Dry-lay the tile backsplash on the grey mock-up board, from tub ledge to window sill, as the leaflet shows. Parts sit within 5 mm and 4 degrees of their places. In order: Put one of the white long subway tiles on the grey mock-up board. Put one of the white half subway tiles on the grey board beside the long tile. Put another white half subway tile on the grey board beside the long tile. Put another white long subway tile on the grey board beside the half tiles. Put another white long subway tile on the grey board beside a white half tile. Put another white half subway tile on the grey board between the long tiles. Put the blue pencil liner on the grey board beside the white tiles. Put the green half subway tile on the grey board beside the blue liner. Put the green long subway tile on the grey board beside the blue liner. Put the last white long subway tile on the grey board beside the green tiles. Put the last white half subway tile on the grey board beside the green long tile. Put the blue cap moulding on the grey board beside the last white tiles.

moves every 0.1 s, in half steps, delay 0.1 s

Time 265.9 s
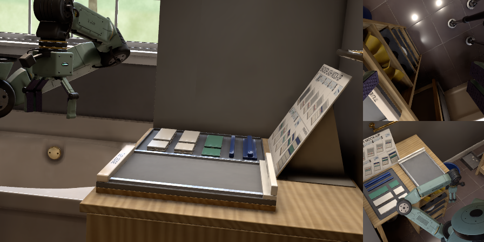C511 R426553539501600495419504558120e446516626

hold
B500499500
B500495500
B501489500
B501483500
B502477500
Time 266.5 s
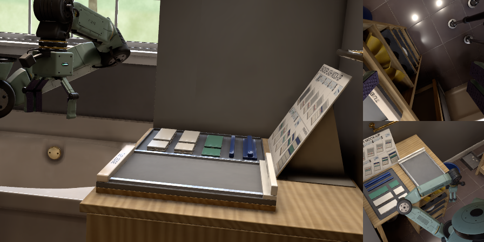C511 R426552536501600495419504558120e447516623

B502473500
B502468500
B502465500
B503462500
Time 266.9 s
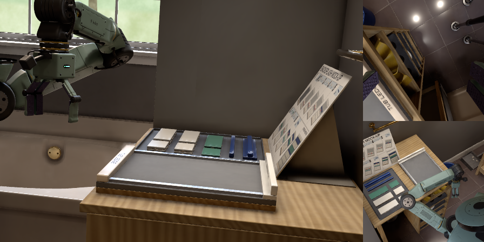C511 R430553525501600495419504558120e451516610

B503459500
B503458500
B503456500
B503456499
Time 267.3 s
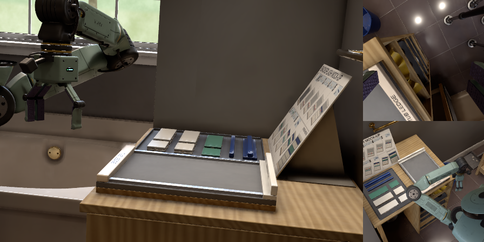C511 R435553508501600495419504558120e457516594

B503456499
B503457500
B503458500
B503462500
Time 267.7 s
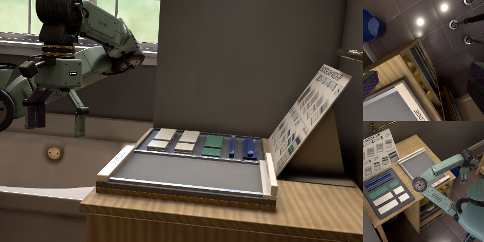C511 R441553491501600495419503558120e462516577

B503464500
B503468500
B502473500
B501478500
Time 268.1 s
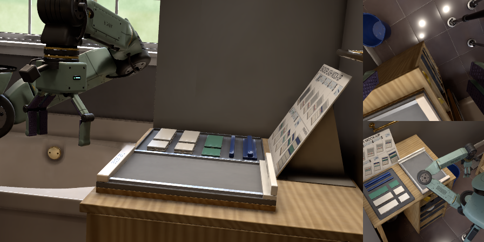C511 R445553477501600495419503558120e466516564

B501483500
B501488500
B501494500
hold
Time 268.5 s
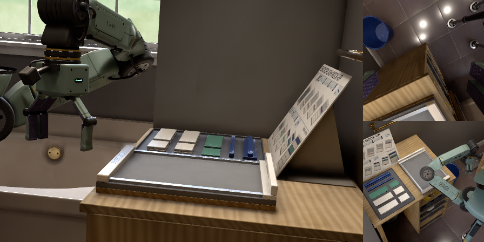C511 R447553471501600495419503558120e468516558

hold
hold
hold
R502500501500500500460
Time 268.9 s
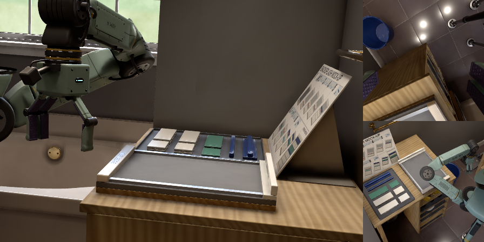C511 R447553471501600495419503558120e468516559

R504502511503498500460
R506506524506494500460
R510506549508482499460
R519504572510470498460
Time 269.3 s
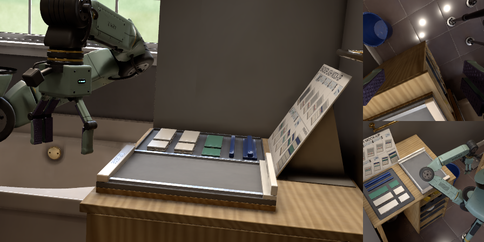C511 R449554476501600499416502553098e466516562

R524502591512452495463
R526502598514438493500
R523500595514430493500
R523500589511426494500
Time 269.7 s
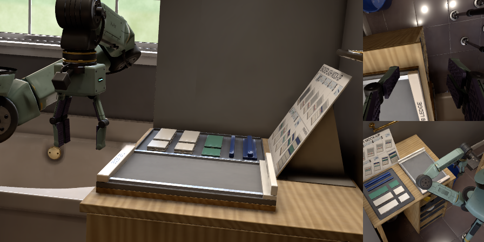C511 R454554495504600508401502516062e454513579

R522500584509426489500
R521500582508428488500
R521500582508428488500
R523500586506426487500
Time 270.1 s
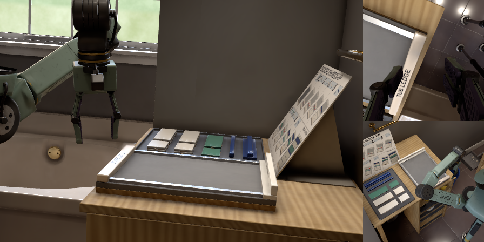C511 R458554513505599515408510463061e438509591

R523500589508428485500
R523500595506428484500
R524500593505430483500
R524502593505430483500
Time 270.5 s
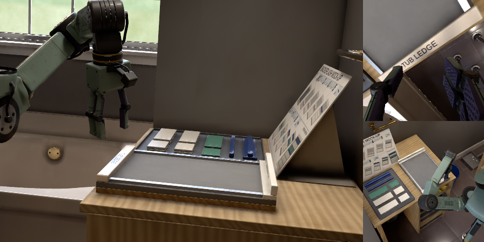C511 R463554532506598521439520423061e420508599

R526502598506428481500
R525500596504430480500
R525500596504430477500e446514519
R526502598504428477500e463530524
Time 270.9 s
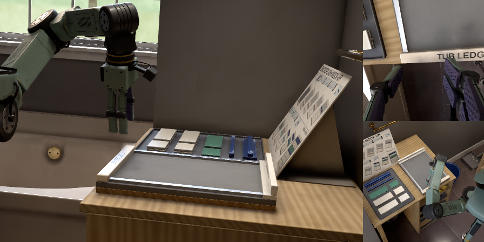C511 R468554552507596527489528405061e405508603

R526504598504430477500e463522518
R526502598503430476500e460512510
R524502593503432476500e465512509
R526504595501430474500e469512508
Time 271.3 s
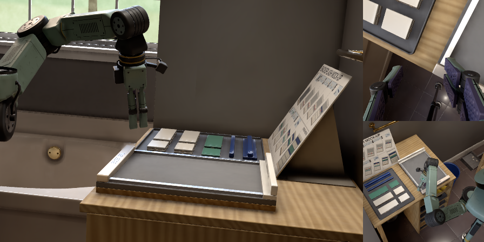C511 R474555572507595532541526413061e398512606

R526506592501430474500e475512507
R526504592501430472500e482518508
R527506590501432472500e488516508
R526508592501432472500e488510505
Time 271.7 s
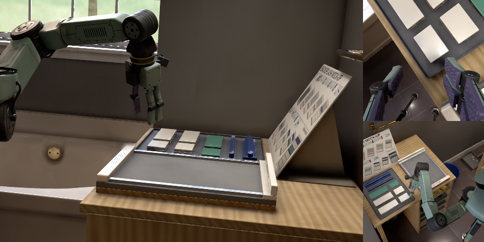C511 R479556592508593535582514444061e393515608

R526510598503438473500e490510505
R529512606501442474500
R531516607502458480500
R529520606502472486500
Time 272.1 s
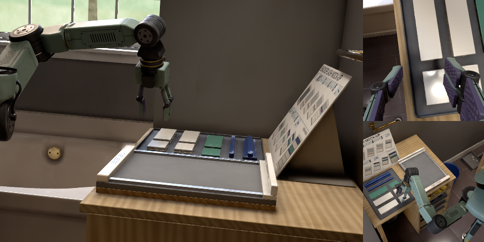C511 R484558613508592539598499481061e392518609

R527526596502486491500
R525530581
R519530551
R512528526
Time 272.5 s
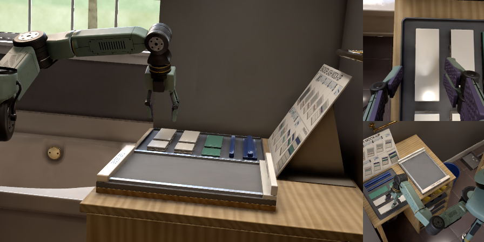C511 R488564630508591540599496489061e394522611

R506516508
hold
hold
hold
R506510502
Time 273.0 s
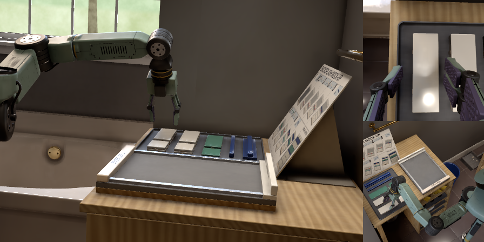C511 R489566631509591540599496488061e394523611

R508522507
R509532508
R506534505498500499500
R504532501
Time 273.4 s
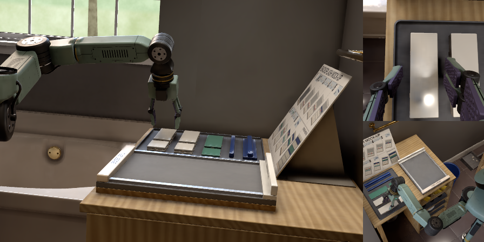C511 R491571632509591540599496488061e395526612

R502526501
R500518500
R500510500
hold
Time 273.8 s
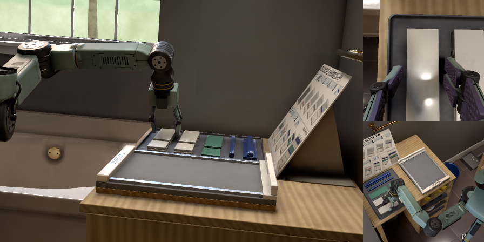C511 R491576632510591540599495488061e395528613

R500502500
hold
hold
R500500500500500500482
hold
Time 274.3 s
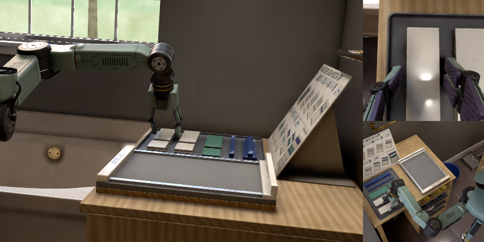C511 R491576632510591540599495487061e395528613

hold
hold
hold
hold
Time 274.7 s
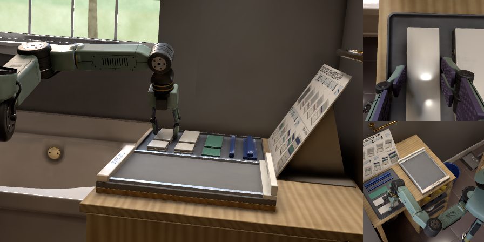C511 R491576632510591540599495487052e395528613

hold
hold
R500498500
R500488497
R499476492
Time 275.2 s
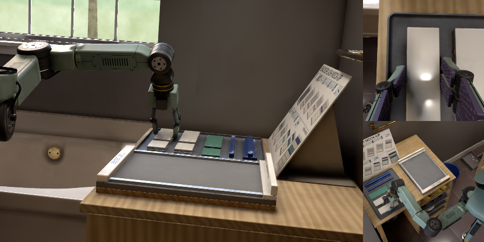C511 R491576632510591540599495487051e395528613

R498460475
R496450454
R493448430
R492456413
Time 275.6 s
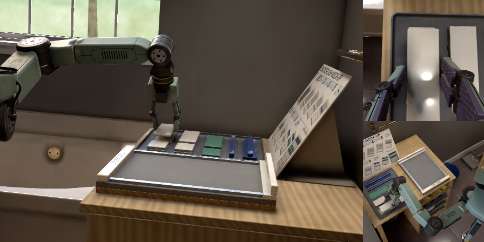C511 R490567625510591540599495487052e395522611

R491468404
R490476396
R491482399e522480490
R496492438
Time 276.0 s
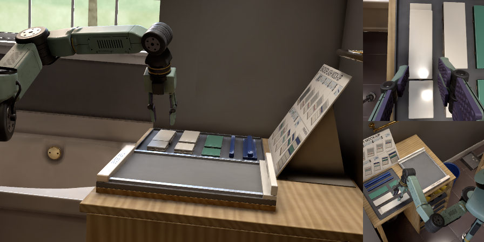C511 R488561605510591540599495487043e397517608

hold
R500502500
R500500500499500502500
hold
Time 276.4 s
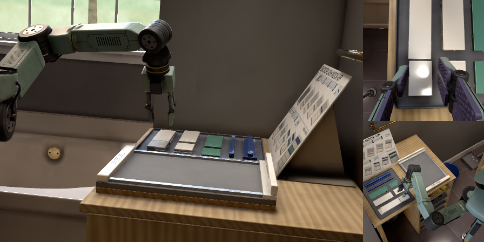C511 R488560600510591540599495488043e398516608

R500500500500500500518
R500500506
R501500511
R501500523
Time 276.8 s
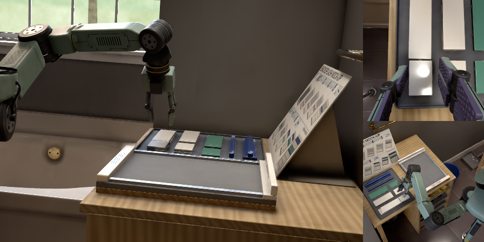C511 R488560600509591540599495487052e398516608

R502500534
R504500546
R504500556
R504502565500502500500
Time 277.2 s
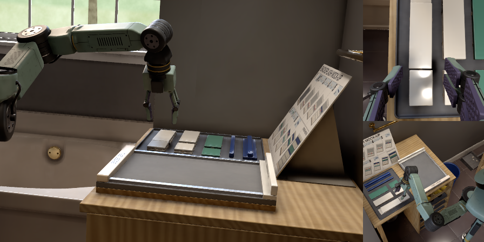C511 R488560608509591540599495487061e397518609

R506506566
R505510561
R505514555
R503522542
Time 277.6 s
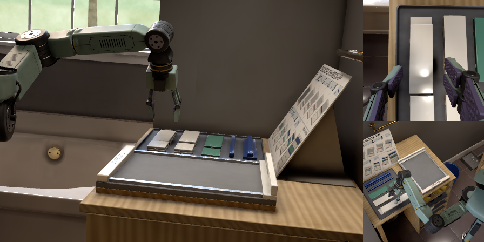C511 R489562621510591539599495487061e395521610

R502528528
R501530514
R500526506
R502520501
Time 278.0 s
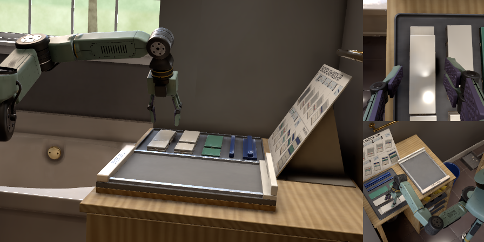C511 R490567627510591539599495487061e395524611

R500514500
hold
hold
R500500500
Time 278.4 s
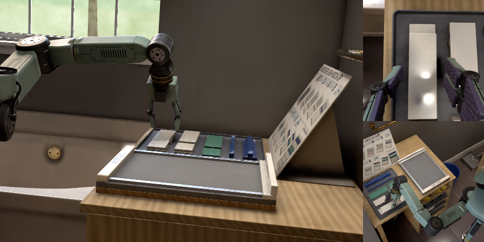C511 R490570627510591540599495487061e395525612

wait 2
R500508500
R500520500
R500526500502500501500
R502526501
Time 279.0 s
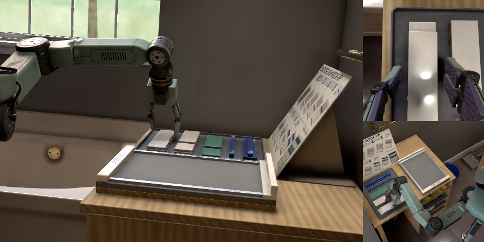C511 R490573627509591540599496487061e395526612

R500520500
R500514500
R500508500
hold
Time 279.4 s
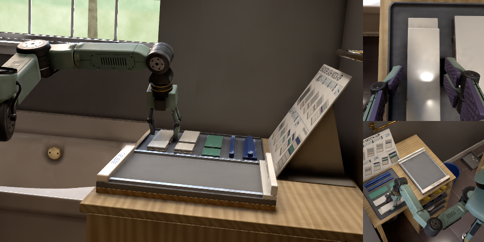C511 R490576627509591540599496487061e395527612

hold
hold
R500498500500500500482
hold
hold
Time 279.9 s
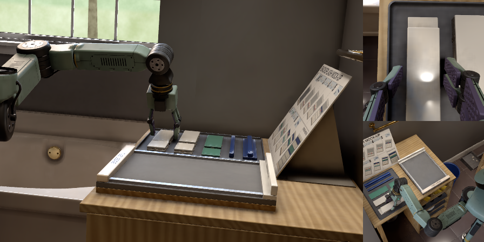C511 R490576627509591540599496487057e395527612

hold
hold
hold
hold
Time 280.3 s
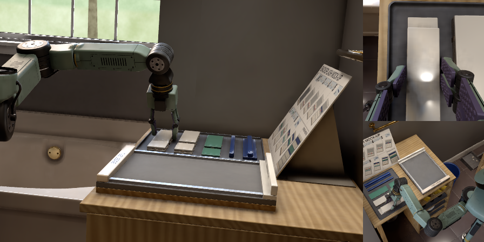C511 R490576627509591540599496487051e395527612

hold
R500496500
R500484497
R499468486
R496452465
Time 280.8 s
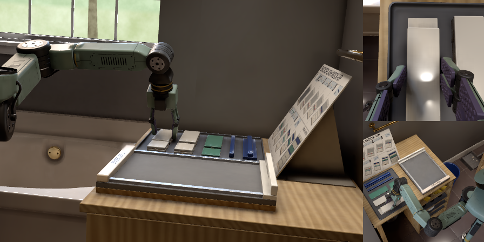C511 R490574626509591540599496487051e395526612

R493446441
R493448417
R491460401
R490470393
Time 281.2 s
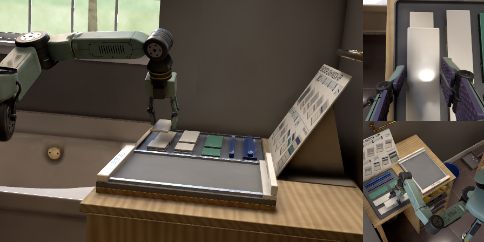C511 R489564613510591541599495486051e396519609

R490478393499498502500e526478488
R490484390
R490488387
R489492389
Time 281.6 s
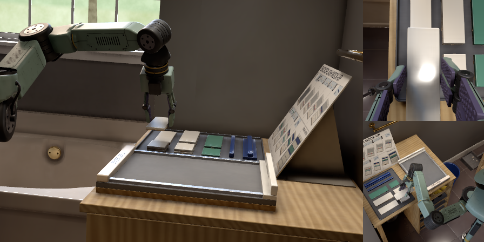C511 R486559590509591541599496487051e402513606

R490494384
R490500387
R491502389
R490504390e571488474
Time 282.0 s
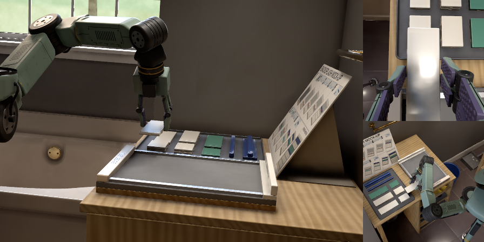C511 R484559567509591541599496487051e412507601

R490508393e584508478
R491512404500498500500e576506474
R493514420
R495512448
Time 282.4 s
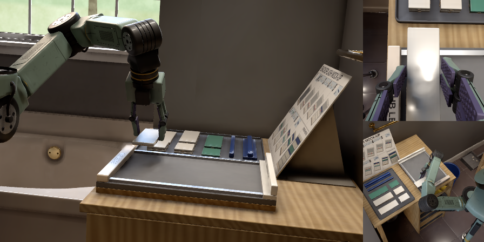C511 R482560546509591541599496488051e427506595

R497512470
hold
R500502497
hold
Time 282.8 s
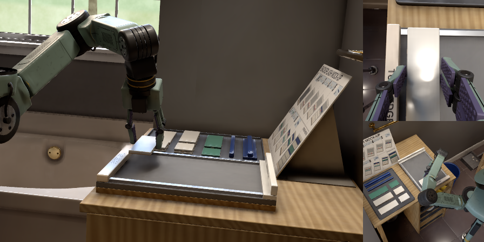C511 R481562540509591541599496488051e430506593

hold
R501512498
R498526499
R498534499
R500532500
